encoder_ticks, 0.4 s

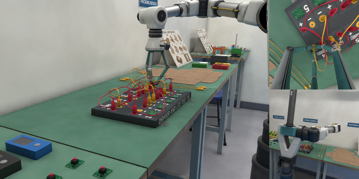R joints 109 37 -105 102 -83 80 -147, 514 -84 850, 0 0 -100, 87 50 0, 6, tips 0 -10 198, 8 3 199, -8 5 199. Torso joints 253. Base. Camera 107 947 1102, 42 -87 -25, -90 -44 1
3292,2469,848,3206,1108,2961,374,6,0,-10,198,8,3,199,-8,5,199,253,0,0,2048

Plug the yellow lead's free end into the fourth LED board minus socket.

3298,2469,853,3205,1114,2969,374,24,0,-19,200,17,10,200,-16,10,200,253,0,0,2048
